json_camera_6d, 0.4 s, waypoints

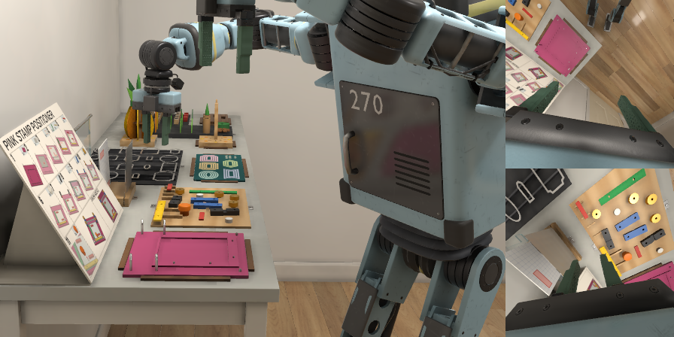R -242 -73 1608, -6 97 24, 96 12 -26, 38. L -48 -175 1062, -4 97 25, 54 23 -81, 110. Base. Camera 1325, 4 -97 -25
{"right": {"position": [-0.242, -0.073, 1.608], "rotation": [0.285, -0.218, 0.933, 0.957, 0.123, -0.263], "gripper": 0.038}, "left": {"position": [-0.048, -0.175, 1.062], "rotation": [0.838, -0.107, 0.535, 0.545, 0.229, -0.807], "gripper": 0.110}, "base": [0.000, 0.000, 0.000]}

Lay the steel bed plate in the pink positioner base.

{"right": {"position": [-0.313, -0.089, 1.634], "rotation": [-0.063, -0.254, 0.965, 0.995, 0.056, 0.080], "gripper": 0.026}, "left": {"position": [-0.048, -0.175, 1.062], "rotation": [0.838, -0.107, 0.535, 0.545, 0.229, -0.807], "gripper": 0.110}, "base": [0.000, 0.000, 0.000]}
